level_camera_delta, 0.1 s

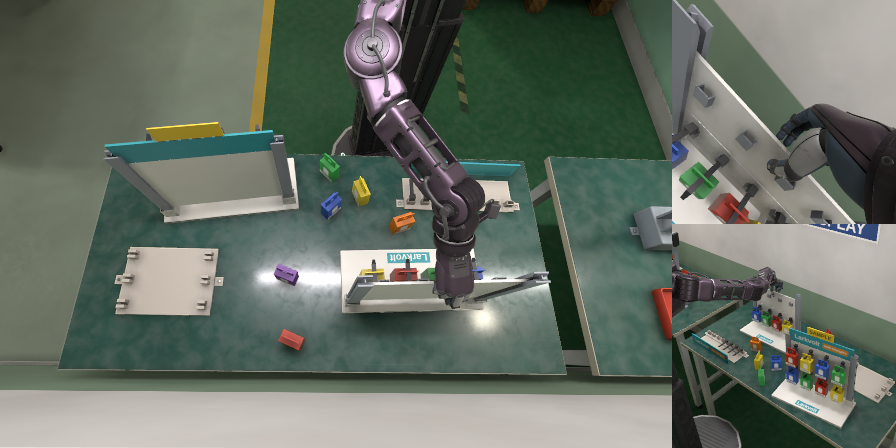R 241 650 116, 1 100 -4, 20 -4 -98, 27, tips 13 19 104, 19 59 105, 5 59 105, -8 34 55, -18 32 49. Base. Camera 920, 4 94 34, 100 -4 0

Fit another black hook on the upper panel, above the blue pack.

R500473501500500500501t500500500i500500500m500500500r500500500l500501501 B500500500
